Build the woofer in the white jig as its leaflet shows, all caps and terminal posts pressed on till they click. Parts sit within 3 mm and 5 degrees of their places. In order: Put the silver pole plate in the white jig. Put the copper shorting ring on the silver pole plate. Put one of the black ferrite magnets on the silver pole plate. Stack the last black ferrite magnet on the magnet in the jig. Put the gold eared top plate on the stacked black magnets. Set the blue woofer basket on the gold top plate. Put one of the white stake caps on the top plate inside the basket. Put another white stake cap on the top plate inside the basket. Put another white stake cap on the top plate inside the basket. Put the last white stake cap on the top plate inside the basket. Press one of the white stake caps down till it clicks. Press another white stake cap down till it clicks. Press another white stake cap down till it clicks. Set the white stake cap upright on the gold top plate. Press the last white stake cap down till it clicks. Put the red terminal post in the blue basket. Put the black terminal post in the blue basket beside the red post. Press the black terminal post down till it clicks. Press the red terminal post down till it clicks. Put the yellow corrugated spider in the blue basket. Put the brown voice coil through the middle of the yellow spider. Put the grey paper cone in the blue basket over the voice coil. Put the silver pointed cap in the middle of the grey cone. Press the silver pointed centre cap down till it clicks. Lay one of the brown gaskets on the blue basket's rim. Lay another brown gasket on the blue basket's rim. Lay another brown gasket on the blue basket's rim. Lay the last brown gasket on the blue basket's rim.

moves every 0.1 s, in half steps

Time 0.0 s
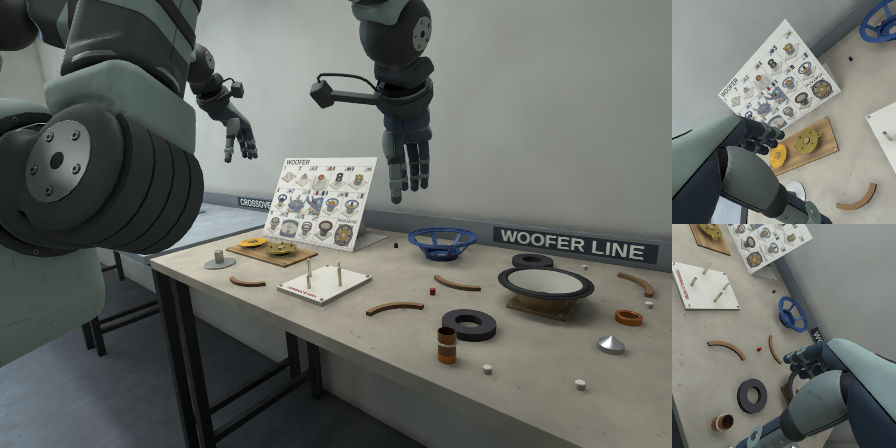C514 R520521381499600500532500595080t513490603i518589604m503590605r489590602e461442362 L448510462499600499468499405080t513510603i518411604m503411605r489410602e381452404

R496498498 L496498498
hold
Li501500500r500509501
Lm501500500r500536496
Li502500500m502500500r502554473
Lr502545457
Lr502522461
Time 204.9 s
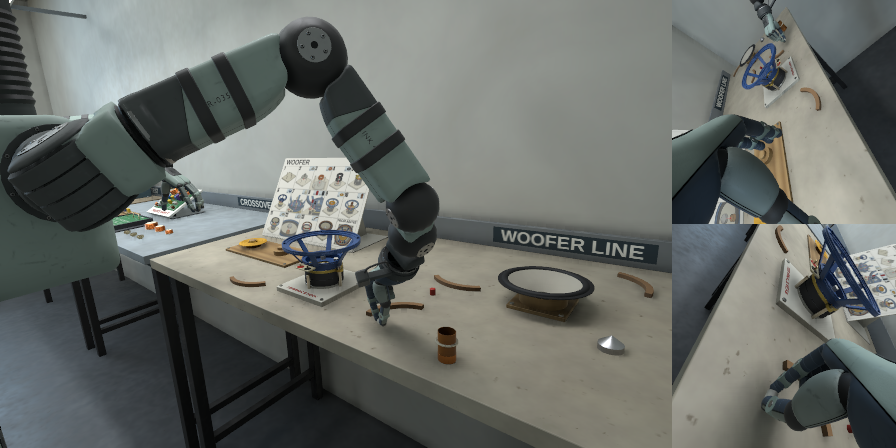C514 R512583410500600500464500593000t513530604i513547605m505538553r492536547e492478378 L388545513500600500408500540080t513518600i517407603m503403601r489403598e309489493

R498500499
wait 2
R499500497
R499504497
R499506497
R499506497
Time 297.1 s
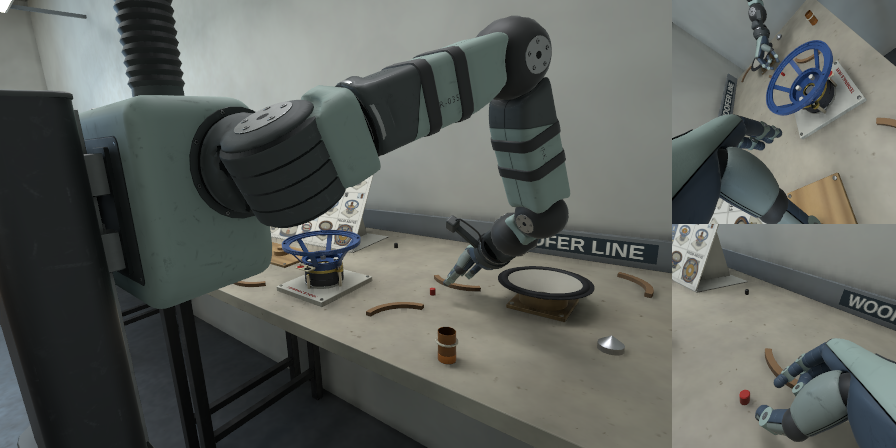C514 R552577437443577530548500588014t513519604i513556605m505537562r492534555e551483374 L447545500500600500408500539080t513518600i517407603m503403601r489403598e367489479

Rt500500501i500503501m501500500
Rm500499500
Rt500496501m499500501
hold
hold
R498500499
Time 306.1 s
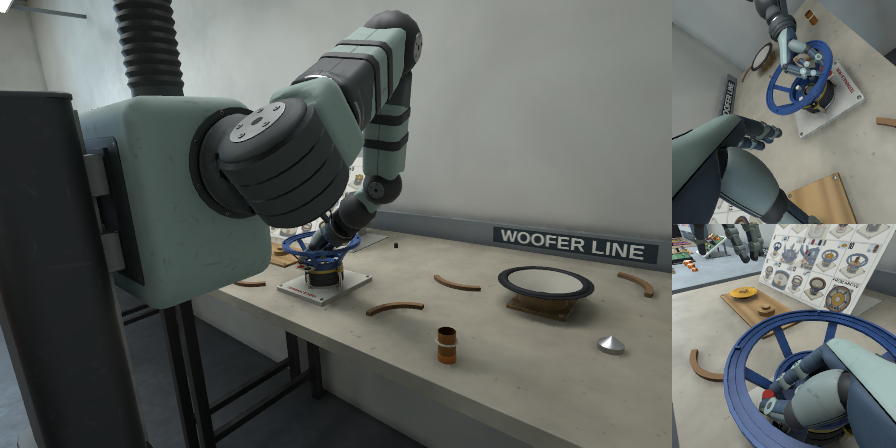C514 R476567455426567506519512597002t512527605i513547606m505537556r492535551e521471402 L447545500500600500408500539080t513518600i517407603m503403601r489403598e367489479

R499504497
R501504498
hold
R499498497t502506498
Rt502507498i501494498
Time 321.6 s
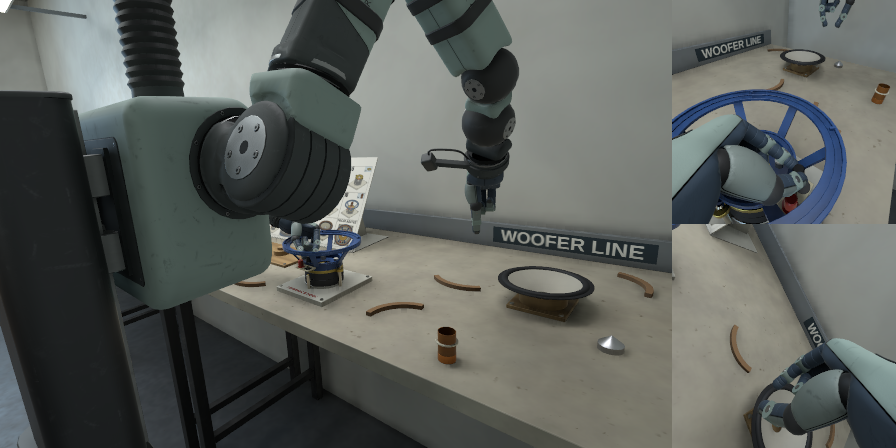C514 R557545417500600499532501595007t513525604i513553605m506537562r492534556e517443367 L480565453508566426403488478001t513471604i513452606m505462553r491464547e389496490

hold
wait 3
L497500496
L497504496
L495504496
L495504496
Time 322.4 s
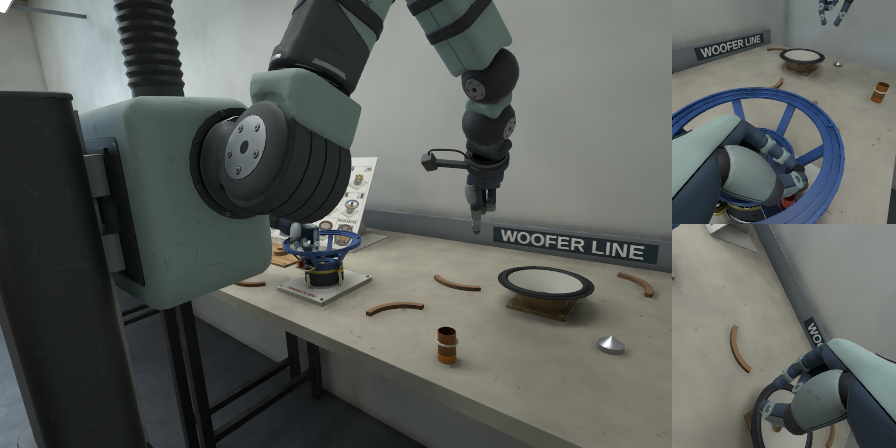C514 R557545417500600499532501595007t513525604i513553605m506537562r492534556e517443367 L479566453508566426403488478001t513471604i513452606m505462553r491464547e389497490

L497504496
L499506497
hold
L499504497
hold
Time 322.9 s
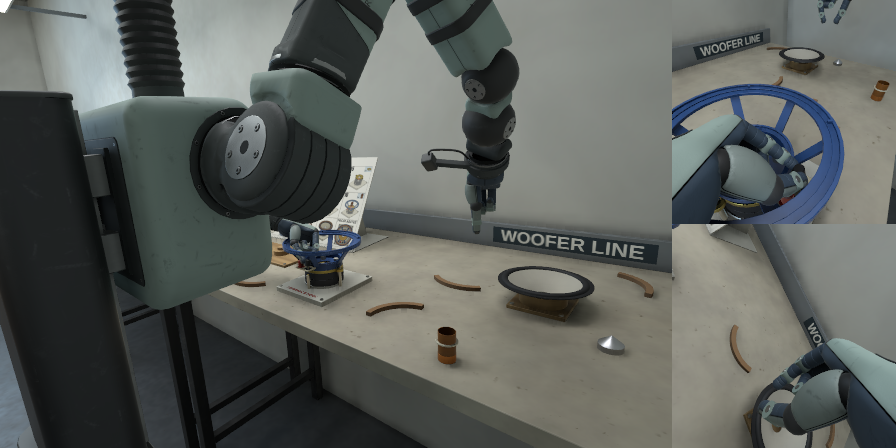C514 R557545417500600499532501595007t513525604i513553605m506537562r492534556e517443367 L479567453508566426403488478001t513471605i513452606m505462553r491464547e390497491

hold
hold
Lt501495498i501505498
Lt500499500i500501500
Lt500501500i500499500
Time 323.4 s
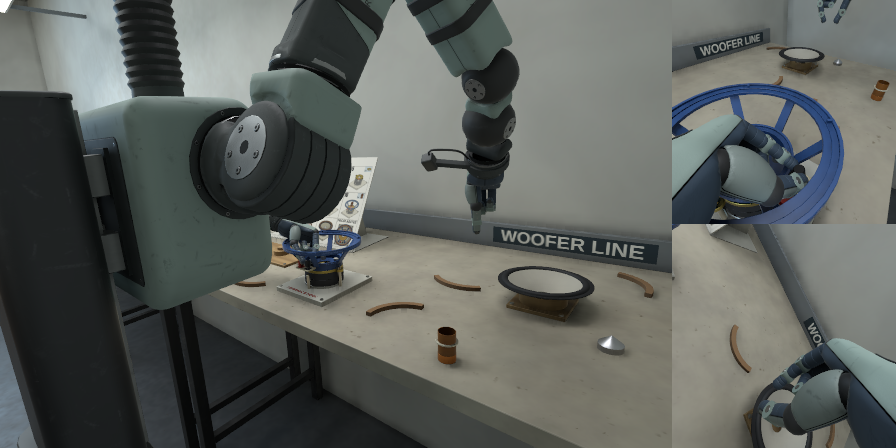C514 R557545417500600499532501595007t513525604i513553605m506537562r492534556e517443367 L479567453508566426403488478003t513473605i514453606m505462553r491464547e390497491

hold
Li499498500
Lt500500499i499497500
Lt500503499i499494500
Lt501504499i499493500
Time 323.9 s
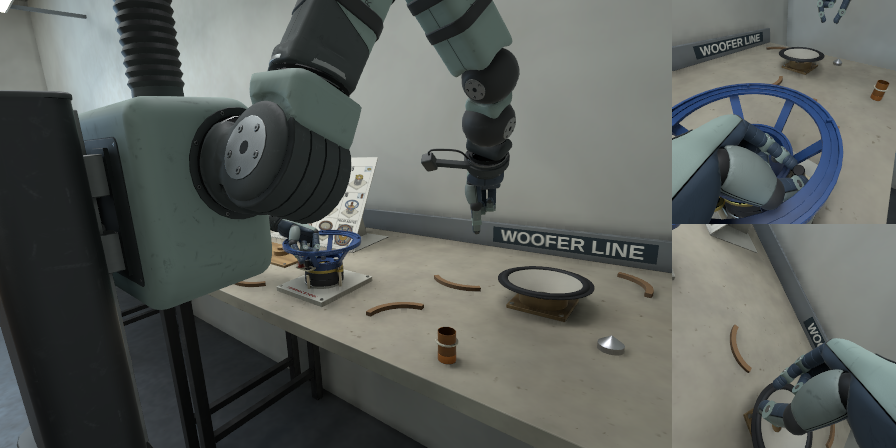C514 R557545417500600499532501595007t513525604i513553605m506537562r492534556e517443368 L479567452508566426403488478006t513475604i513451605m505462553r491464547e390497491

Li499492500
Li499492501
Lt500502501
Lt499501501i499495501m500501509r500502509
Lt500496500i500501500r500502508
Lt500491498i500505499m500501505r500501504
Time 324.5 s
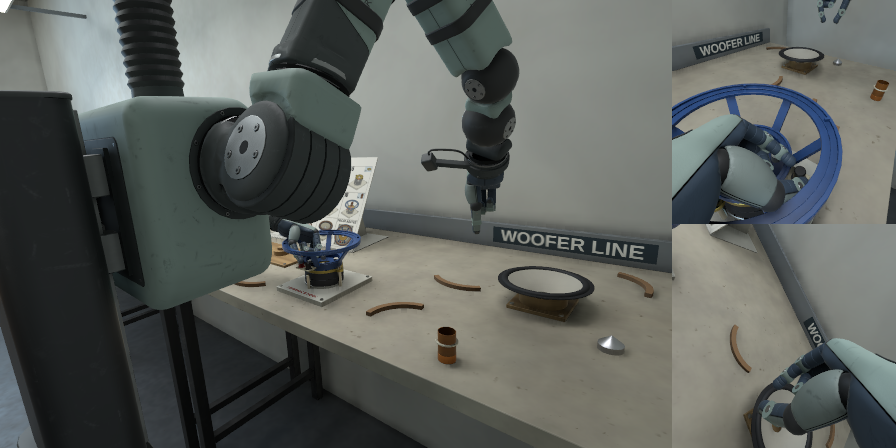C514 R557545417500600499532501595007t513525604i513553605m506537562r492534556e517443368 L479567453508566426403488479007t513476604i513449604m505464559r492467553e390497491

Lt501489497i501508498m500500498r500500498
Lt499502500i499496501m500500502r500500502
L499496497t499506502i499493502m500500502r500500503
L499494497t499507502i499492502m500500502
L501494498i499493502m500500501
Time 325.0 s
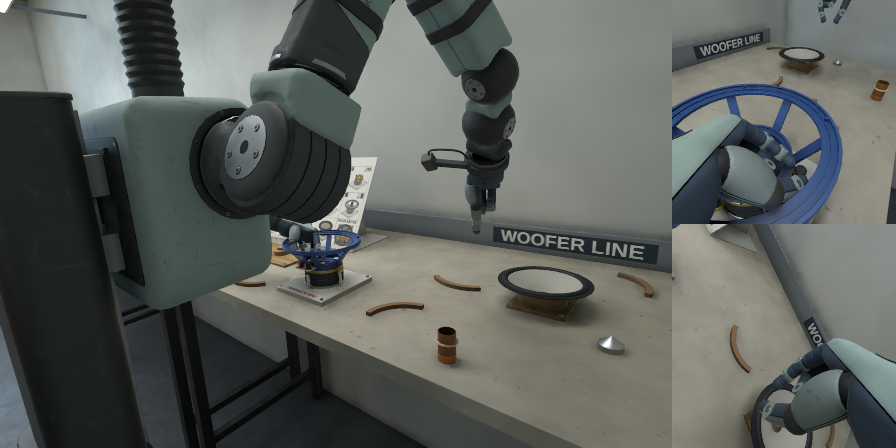C514 R557545417500600499532501595007t513525604i513553605m506537562r492534556e517443367 L479567453508566426403488478006t512475604i513448605m505464562r491466555e389497491

L501494498t500501500
L502492501
L502490501t500499500i500501500
L505488503i500502499
L510486507
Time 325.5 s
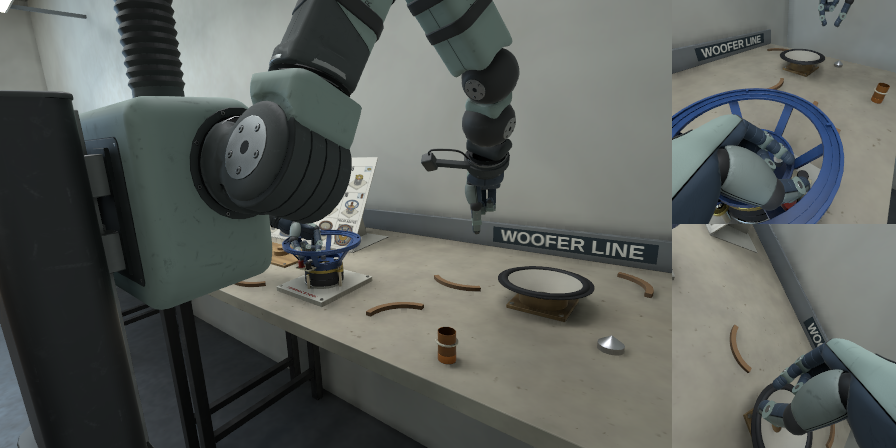C514 R557545417500600499532501595007t513525604i513553605m506537562r492534556e517443367 L480565453508566426403488478008t512475605i513445606m505464562r491466556e389496490

L517482515
L523476522
L525468523
L521458517
L512452508
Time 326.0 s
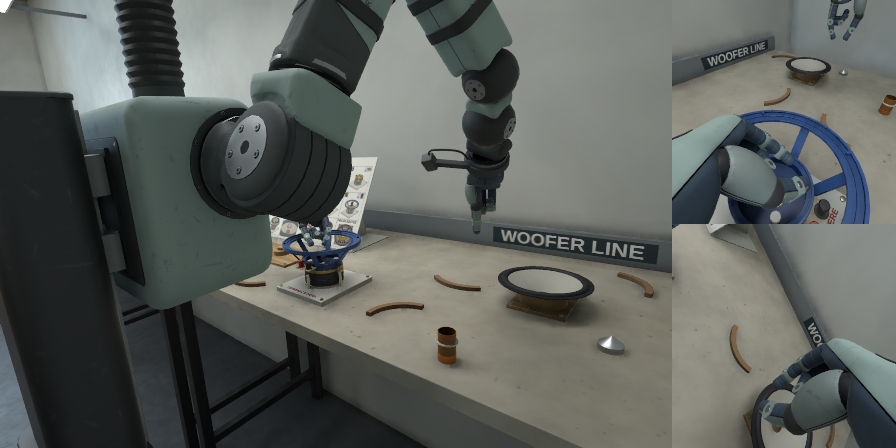C514 R558545417500600499532501595007t513525604i513554605m506537562r492534556e517443367 L485558459508566426403488478007t512475605i513446605m505464562r491466556e392492491

L504456502
L498470499
L498486499
hold
L501498498
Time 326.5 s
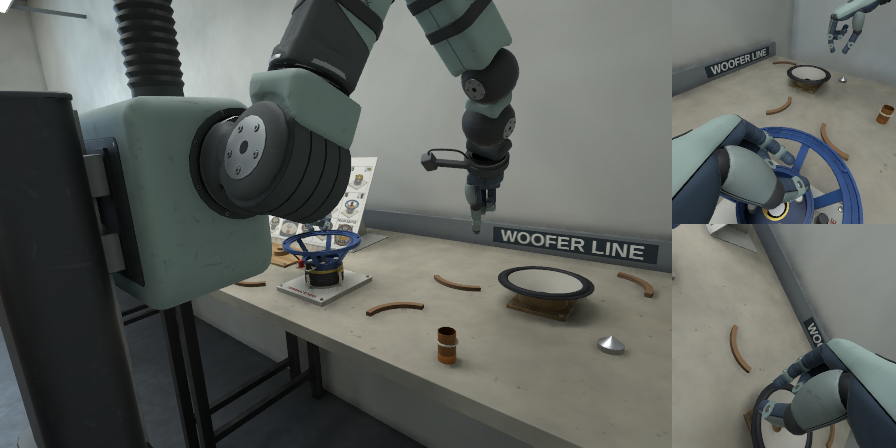C514 R557545417500600499532501595007t513525604i513553605m506537562r492534556e517443367 L486552459508566426403488478007t512475605i513446605m505464562r491466556e391490490

hold
hold
hold
L500500496
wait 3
Lt504499500i500496501m500500501
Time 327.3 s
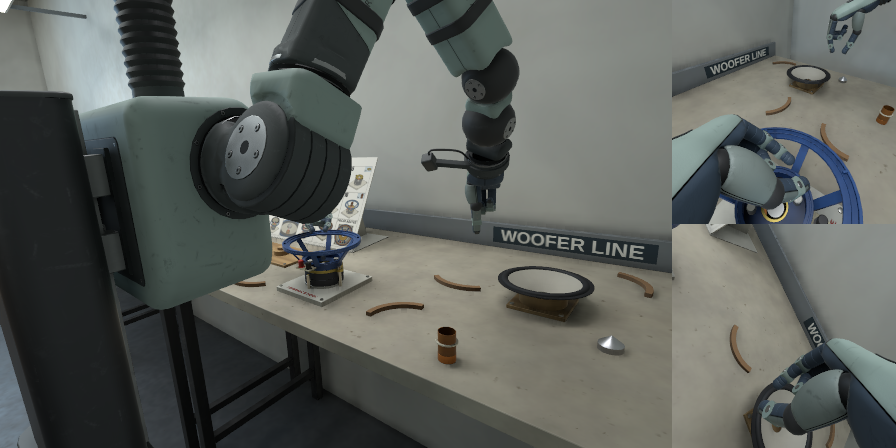C514 R557545417500600499532501595007t513525604i513553605m506537562r492534556e517443367 L486552459508566426403488478007t512475605i513446605m505464562r491466556e392490490

Lt524488497i499483501m499499512r500501505
Lt539473487i503457493m497475538r499493528
Lt539459473i506444481m496431537r496458545
Lt518452464i507455479m498415513r494421527
Lt497459467i508474482m501433490r495419499
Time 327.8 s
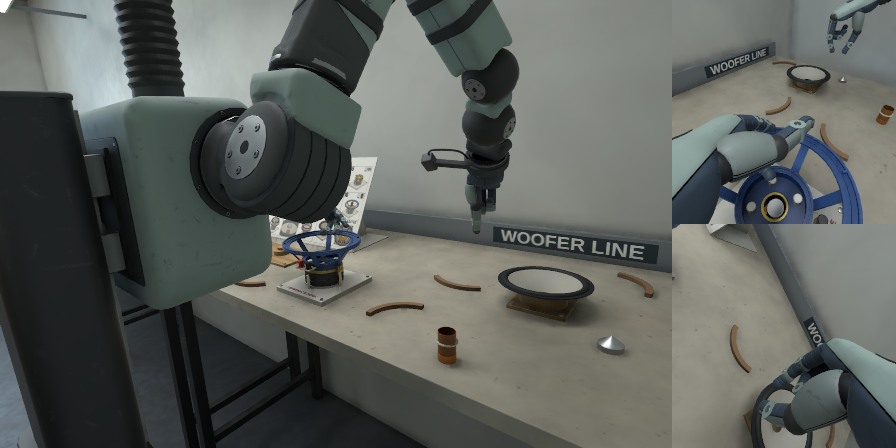C514 R557545417500600499532501595007t513525604i513553605m506537562r492534556e517443367 L486552459508566426403488478026t559437582i517391592m502406606r488431602e392490490

Lt490476481m502469484
Lt492493496i502499499m501492494
Lt497506506i495519515m500516509r500503502
Lt495518511i492546524m500556513r501537517
Lt486529509i493567518m501581486r504574503
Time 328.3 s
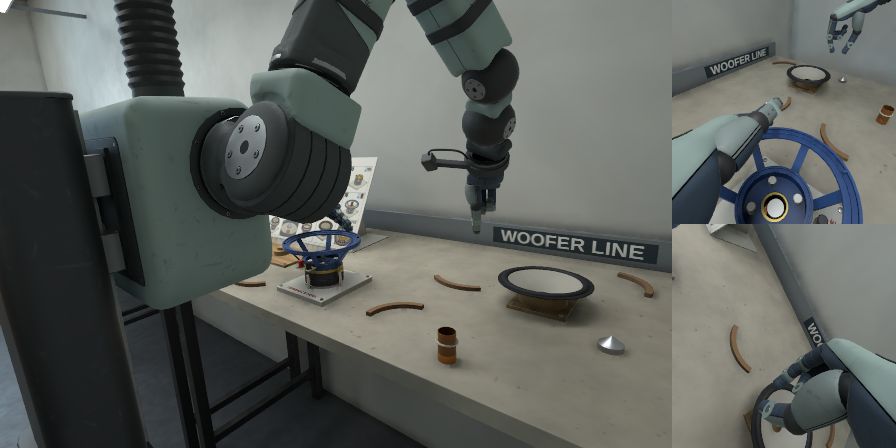C514 R557545417500600499532501595007t513525604i513553605m506537562r492534556e517443367 L486552459508566426403488478010t548421570i517400598m503396602r486390592e392490490

Lt475537501i498561506m502567465r506575471
Lt476531495i501538498m502534463r505549458
Lt483522494i501514497m501508481
Lt492510498m500502494
Lt496503498i500502499m500500495r500501495
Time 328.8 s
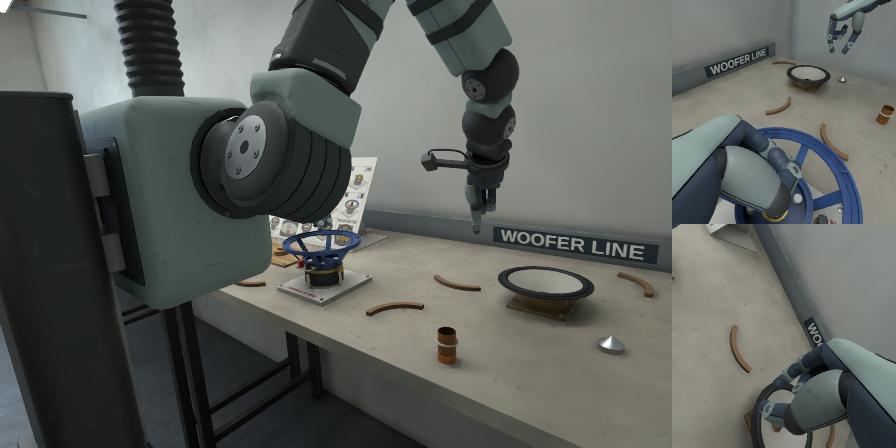C514 R557545417500600499532501595007t513525604i513554605m506537562r492534556e517443367 L486552459508566426403488478000t521462570i514459605m505463566r491466559e392490490

R490494506501500503500t500502500i500498500 Lt499501499m500500496r500500496
R474486521502502505500t501510497i501491497m500500498r500500499 Lt499501499i500499500
R457484539505502509500t500502500i500498500m499500500r499500500 Lt499500498
R444492553505504513500t500499501i500502501r499500500 Li500499501
R434500564507504517500m500500501r500500501 Lt499499498
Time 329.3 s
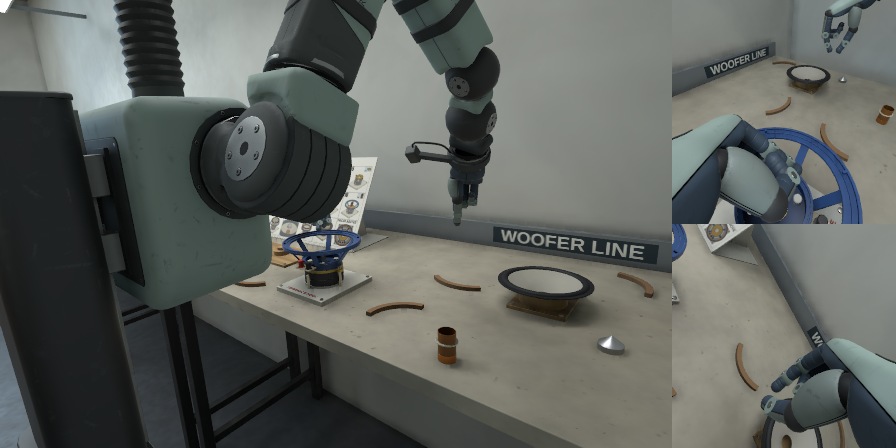C514 R549543424493600501534501594002t513528604i513550605m505536562r491534555e513442370 L486552459508566426403488478000t519464569i515461604m505463562r491466556e392490490

R427504569507504517500r501500500
R424508570507504517500 Lt499500499
R424512570509504518500
R424514570509504518500
R427516569509506518500 L499498497
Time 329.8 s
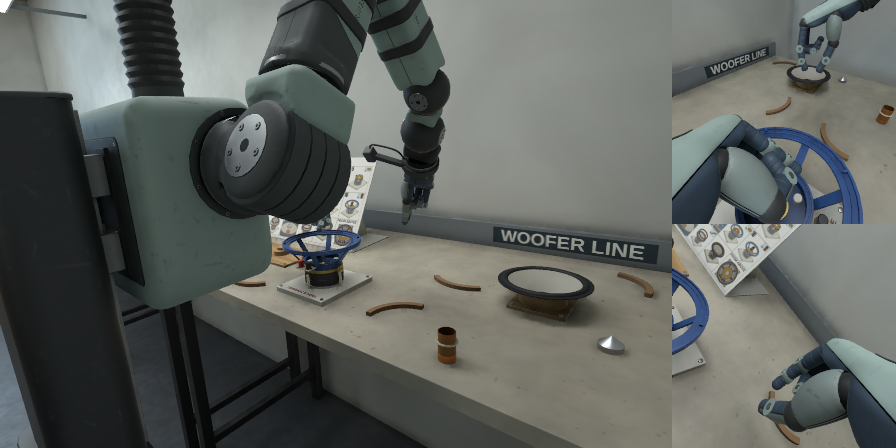C514 R529546443478597508538500593006t513526605i513553606m505537562r492534555e508445380 L486552459508566426403488478000t518463568i515460604m505463562r491466556e392490490

R428518567509506518500
R429520566507504517500
R434520559508502515500
R444520551507504512500e513526533
R457520539506504510500
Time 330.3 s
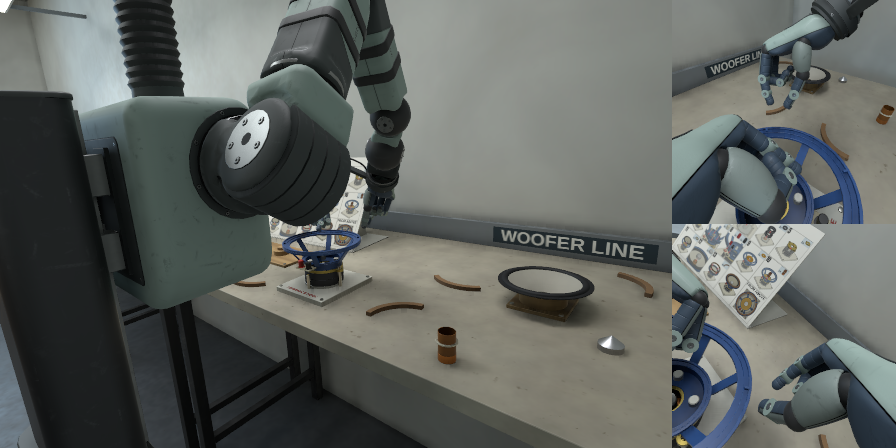C514 R511551460465592515541500591006t513526605i513553606m505537562r492534555e507451390 L486552459508566426403488478000t518463568i515460605m505463562r491466556e391490490

R469520527505502507500
R481516516
R491508505501500503500
hold
hold
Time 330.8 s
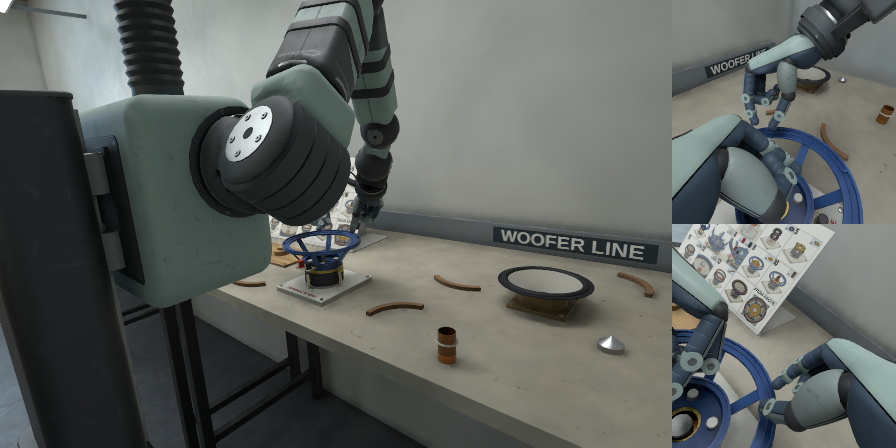C514 R506555465462591518542500591006t513526605i513553606m505537562r492534555e508454394 L486552459508566426403488478000t518463568i515460605m505463562r491466556e392490490

hold
hold
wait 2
R499498497 L500496496503504499500
L498492495507512499500e511498501
L497490492510520498500
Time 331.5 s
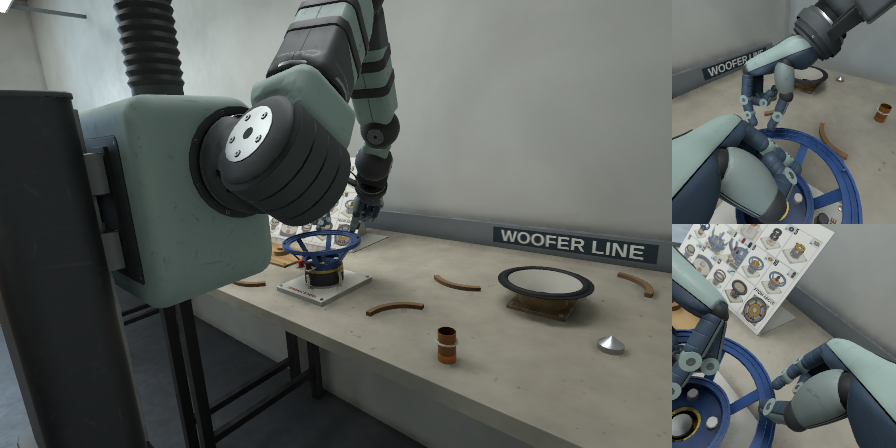C514 R506554465462591518542500591006t513526605i513553606m505537562r492534555e508454394 L486551459506568427402489482000t518463568i515460605m505463562r491466556e392489490

L497492492511526496500
L498492490512530493500
L496492489514532494500
L494494488515532492500
L494494488513532491500
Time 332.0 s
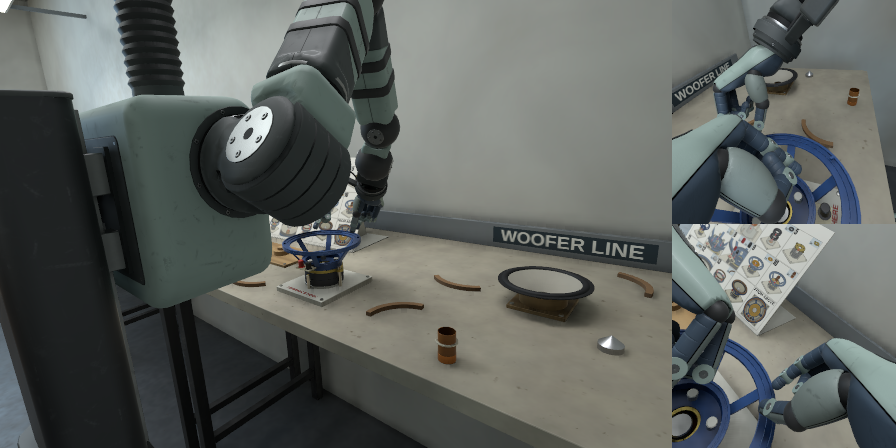C514 R507554465462591518542500591006t513526605i513553606m505537562r492534555e508454394 L484550457492576435400495507000t518463568i515460605m505463562r491466556e397485490

L495496491512534488500
L495496491511534487500
L494498488511532487500
L494498488509532486500
L494498488509534486500
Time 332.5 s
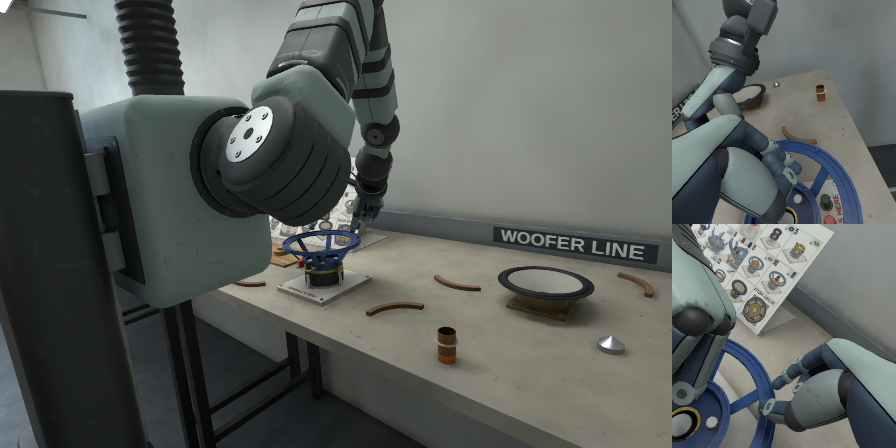C514 R507554465462591518542500591006t513526605i513553606m505537562r492534555e508454394 L483550456483583447407504537000t518463568i515460605m505463562r491466556e403482489

L494498490507534486500
L494498490505534485500
L494498490504532487500
L494500490502532486500
L495500491502534486500
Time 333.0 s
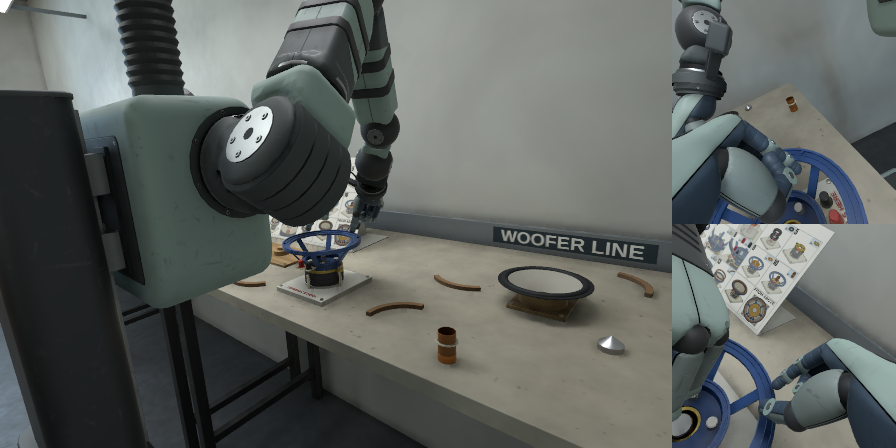C514 R506554464462591518542500591006t513526605i513553606m505537562r492534555e508454394 L481550454480588456423514563000t518463568i515460605m505463562r491466556e408480488

L494502490501534485500
L494502490499532484500
L494504490499532484500
L494506490498534486500
L495508491496534485500
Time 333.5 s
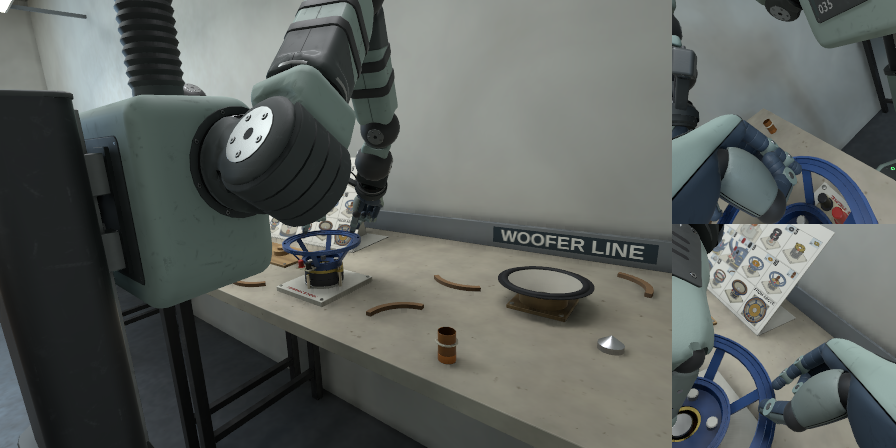C514 R506554464462591518542500591006t513526605i513553606m505537562r492534555e508454394 L479551453480590462449524582000t518463568i515460605m505463562r491466556e415478488

L495510491495532487500
L495518493496526489500
L496532494497518492500
L498542495498510495500
L499544497e522530506
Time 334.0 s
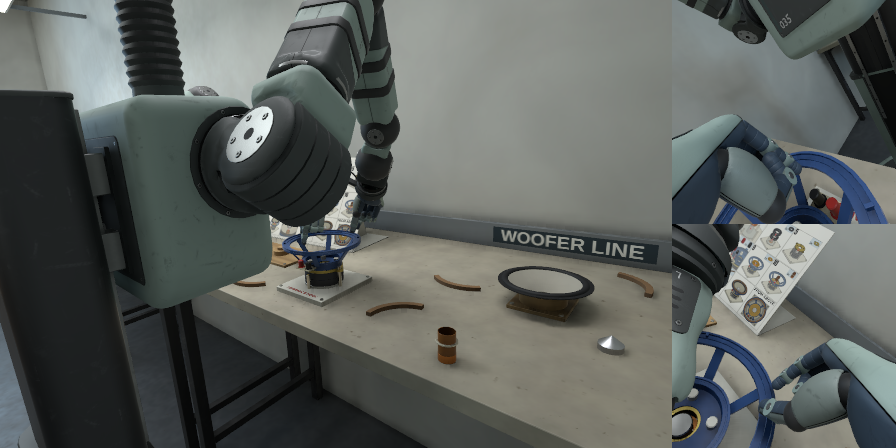C514 R507554464462591518542500591006t513526605i513553606m505537562r492534555e508454394 L478558452481591462469531590000t518463568i515460605m505463562r491466556e423481487

L498532499500502500500
L499514497
hold
hold
hold
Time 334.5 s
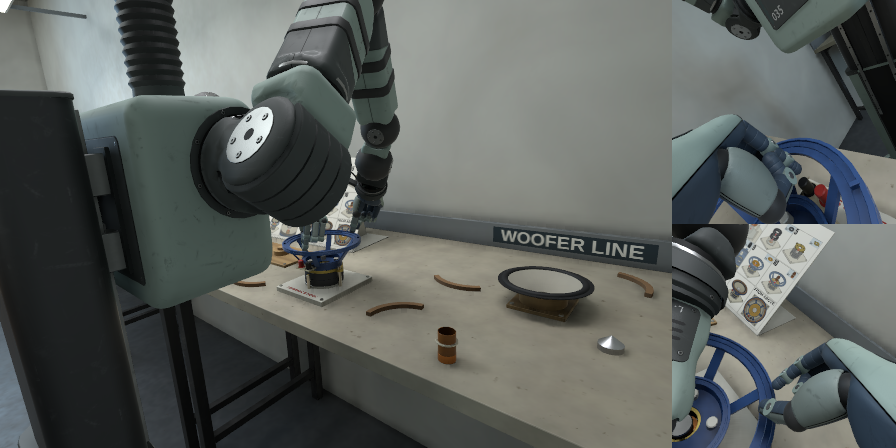C514 R506554464462591518542500591006t513526605i513553606m505537562r492534555e507454394 L478562452480591462470531590000t518463568i515460605m505463562r491466556e425484488

hold
hold
R502500496
hold
R502498496
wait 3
R498502499
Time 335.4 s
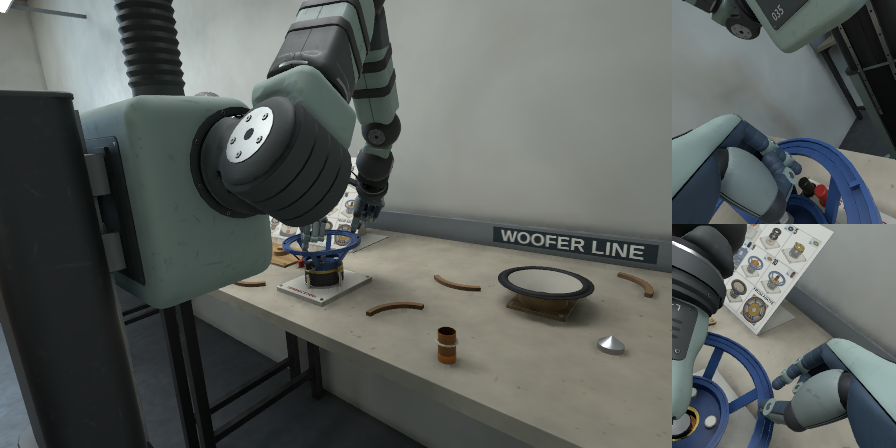C514 R507554464462591518542500591006t513526605i513553606m505537562r492534555e508454394 L478562452480591462470531590000t518463568i515460605m505463562r491466556e425484488

R498504499500498500500
R497504501500496500500
R497504501500496500500
R496504498503496499500
R496504498503496499500
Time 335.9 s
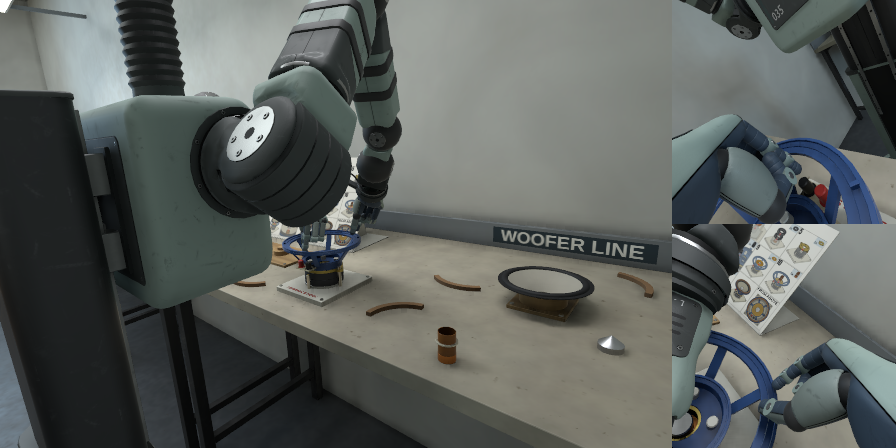C514 R506556465461591517540500592006t513526605i513553606m505537562r492534555e509455395 L478562452480591462470531590000t518463568i515460605m505463562r491466556e425484488

R498504499500496500500
R498506499
R498506499
R499506497
R499504497
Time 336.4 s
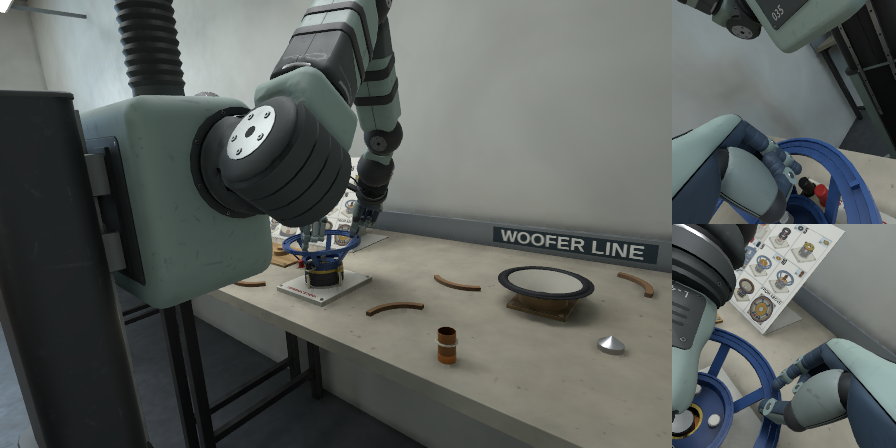C514 R506557465461591516538500593006t513526605i513553606m505537562r492534555e509456396 L478562452480591462470531590000t518463568i515460605m505463562r491466556e425484488

R499504497
R501504498
R501504498i499500500
R501504498
R501498498
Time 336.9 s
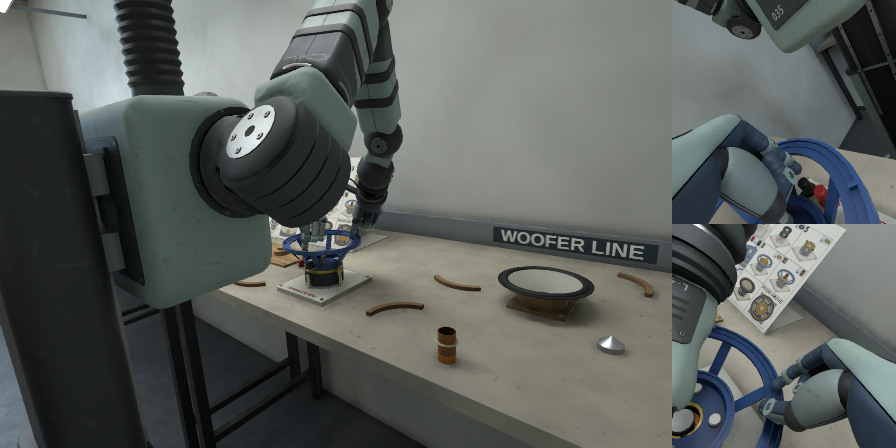C514 R506558466461591516538500593005t513526605i513551605m505537562r492534555e510457396 L478562452480591462470531590000t518463568i515460605m505463562r491466556e425484488

R500498496i499502500
hold
Ri499502500
Ri499502500
hold
L499500497
Ri499502500 L501506498500496500500
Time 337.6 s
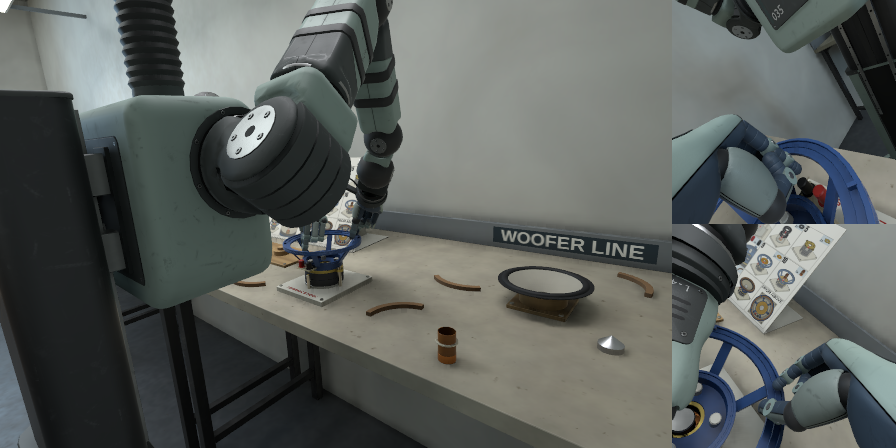C514 R506558465461591516538500593006t513526605i513552605m505537562r492534555e510457396 L478562452480591462470531590000t518463568i515460605m505463562r491466556e425484488

L504514497500492500500
L504516497
L501516498500496500500
Ri499502501 L501512498
L499508497
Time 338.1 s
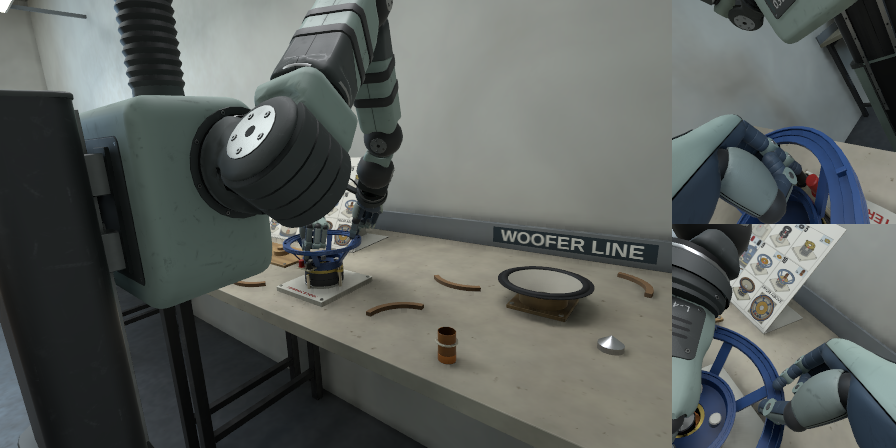C514 R506558465461591516538500593006t513526605i513552605m505537562r492534555e510457396 L479566452482590461466531589000t518463568i515460604m505463562r491466556e424486489

L499508497
L499512497
L500518500
L500520500
L498524499
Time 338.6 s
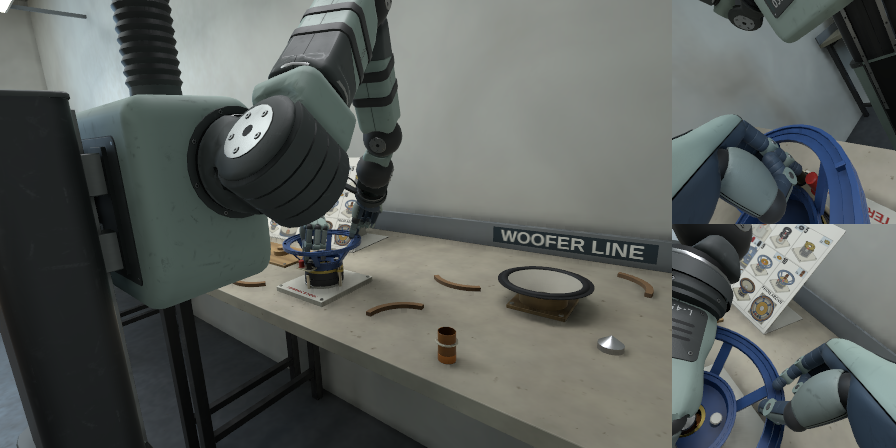C514 R506558465461591516538500593006t513526605i513553606m505537562r492534555e510457396 L479567452483590461467532589000t518463568i515460604m505463562r491466556e425487489

L498526499i499499500
hold
hold
L498518499
L498508499i499497501
L491496505
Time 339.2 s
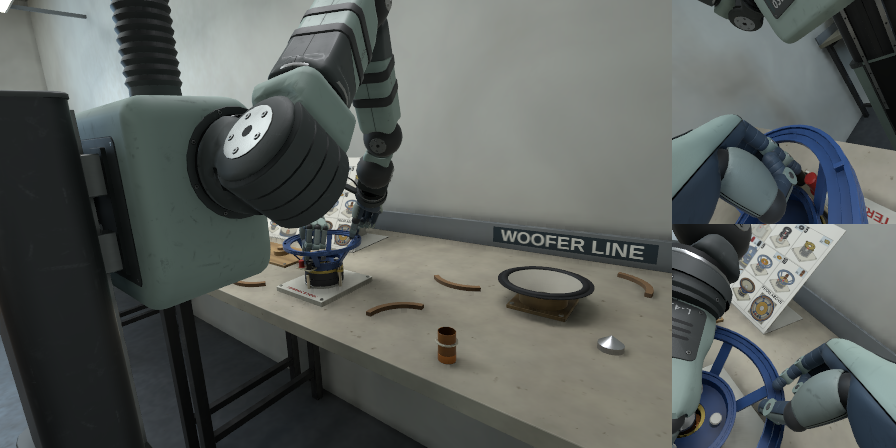C514 R506558465461591516538500593006t513526605i513552605m505537562r492534555e510457396 L479566452482590461467532589000t518463568i514459604m505463562r491466556e425487489

L483486512
L478484514
L479492512i500504499
Ri499503500 L488498507
R501500498 Li500503499
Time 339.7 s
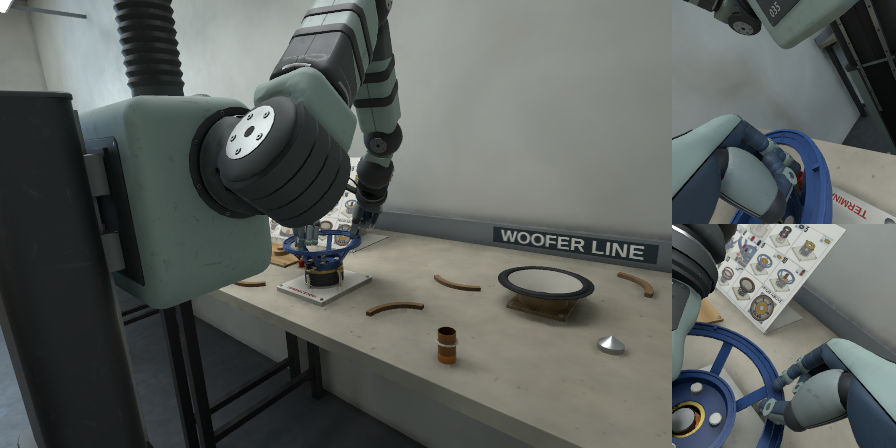C514 R506558465461591516538500593006t513526605i513553605m505537562r492534555e510457396 L474565456482590461466531589000t518463568i514459605m505463562r491466556e421484489

hold
hold
L500504496
L500508496
L500508496
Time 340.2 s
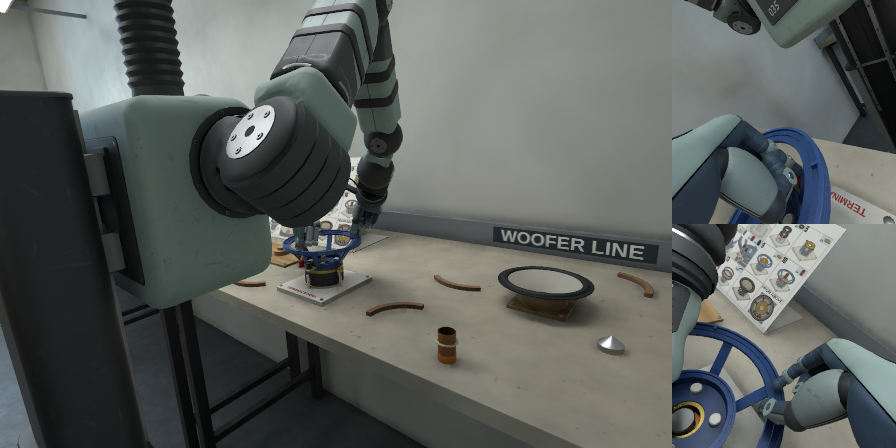C514 R506558465461591516538500593006t513526605i513552605m505537562r492534555e510457396 L475565456482590461466531589000t518463568i515462604m505463562r491466556e422485489

L501508498
L501510498
Ri499503501 L499514497
L498518499i500498501
L498522499
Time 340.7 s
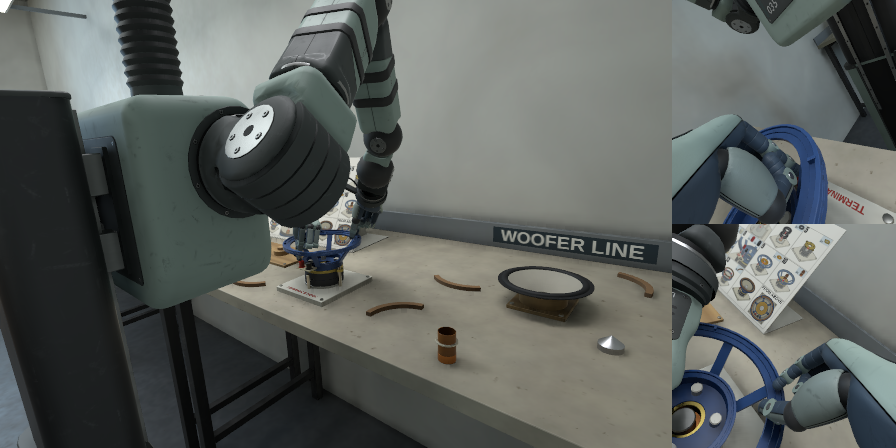C514 R506558465461591516538500593006t513526605i513553605m505537562r492534555e510457396 L475567455482590461467532589000t518464568i515462604m505463562r491466556e422486489

L500526500
L498530499i499498501
L498530499503498504500i499497501
hold
hold
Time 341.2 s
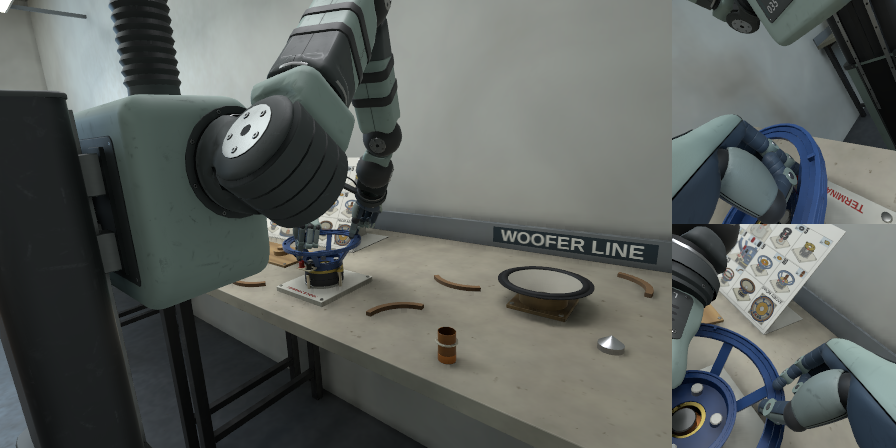C514 R505558465461591517538499593006t513526605i513553605m505537562r492534555e510457396 L475567456482590461467532589000t518463568i515460604m505463562r491466556e423486489

L499520497i499497501
L499512497
R503500499 L500504496
R502496496 L500492496
R502484496 L501476494
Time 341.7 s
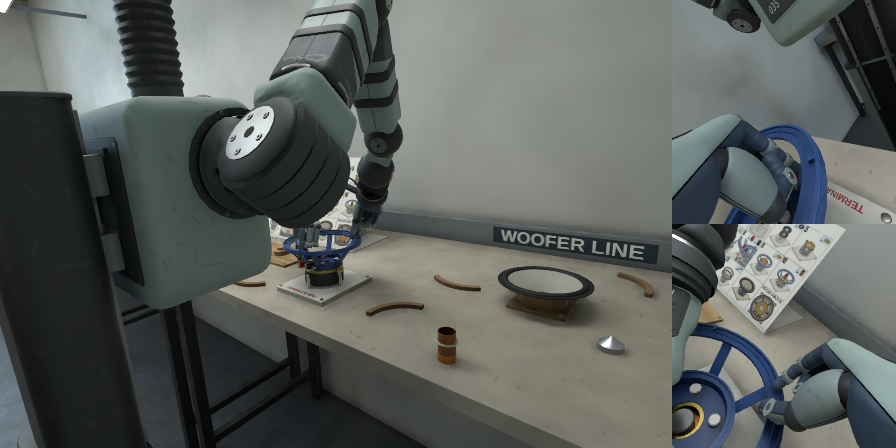C514 R506558465461591516538500593006t513526605i513552605m505537562r492534555e510457396 L475566456481590461466531589000t518463568i514458605m505463562r491466556e422485489

R503470493 L501462494i499500500
R515462478500500496500i500501500 L498452495i500502499
R532464462497500492500i500499500 L498448495
R547470447494500488500i500498500 L500452496
R561476438494500486500 L502462496i500501500
